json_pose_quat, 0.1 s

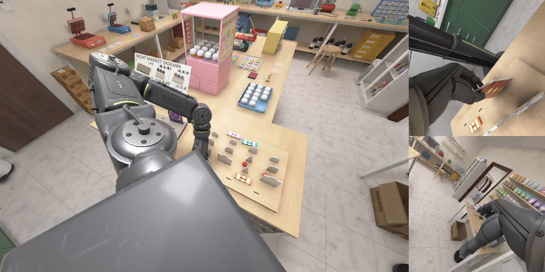R 481 -350 1312, 38 0 -92, 92 0 38, 81, tips 13 -10 103, 18 89 104, 3 90 105, -11 90 102, -24 88 86. L 241 299 942, 31 -17 -94, 86 47 20, 9, tips 13 -28 105, 20 -50 106, 5 -51 106, -9 -34 56, -18 -33 50. Base. Head 57 54. Camera 92 62 1474, 32 50 -80, 84 -55 0
{"right": {"position": [0.481, -0.350, 1.312], "rotation": [0.139, 0.694, 0.692, 0.138], "gripper": 0.081, "thumb": [0.013, -0.010, 0.103], "index": [0.018, 0.089, 0.104], "middle": [0.003, 0.090, 0.105], "ring": [-0.011, 0.090, 0.102], "little": [-0.024, 0.088, 0.086]}, "left": {"position": [0.241, 0.299, 0.942], "rotation": [0.178, 0.516, 0.838, 0.007], "gripper": 0.009, "thumb": [0.013, -0.028, 0.105], "index": [0.020, -0.050, 0.106], "middle": [0.005, -0.051, 0.106], "ring": [-0.009, -0.034, 0.056], "little": [-0.018, -0.033, 0.050]}, "base": [0.000, 0.000, 0.000], "head": [0.994, 0.935]}

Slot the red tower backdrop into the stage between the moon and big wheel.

{"right": {"position": [0.480, -0.350, 1.312]}, "left": {"position": [0.241, 0.299, 0.935], "rotation": [0.179, 0.516, 0.838, 0.008], "gripper": 0.000, "thumb": [0.013, -0.034, 0.105], "index": [0.020, -0.043, 0.106], "middle": [0.005, -0.045, 0.106], "ring": [-0.009, -0.034, 0.055]}, "head": [0.991, 0.935]}
